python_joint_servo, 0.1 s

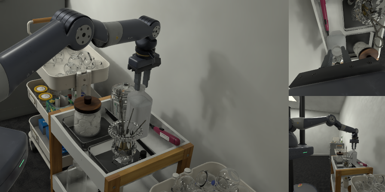R joints -61 80 17 0 83 -85, 385 601 801, 0 0 -100, -55 -84 0, 30. Torso joints 452. Camera 596 -644 1515, -13 85 -51, 97 21 10
arm.servo_j([-1.073, 1.397, 0.304, 0.004, 1.442, -1.487])
arm.gripper.move(0.030)
torso.move(0.452)

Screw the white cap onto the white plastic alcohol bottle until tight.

arm.servo_j([-1.070, 1.412, 0.285, 0.007, 1.454, -1.010])
arm.gripper.move(0.000)
